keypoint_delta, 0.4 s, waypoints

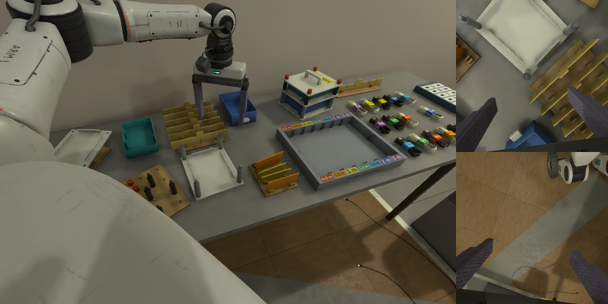R 493 286 -156, 0 100 0, -54 0 84, 128. L -21 391 534, 0 100 0, -96 0 26, 118. Base. Head 40 46. Camera 504, 0 72 70, 100 0 0

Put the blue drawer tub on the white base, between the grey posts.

R500500503500499498500501498 L499501501504500499496500501 B603504548 E499500
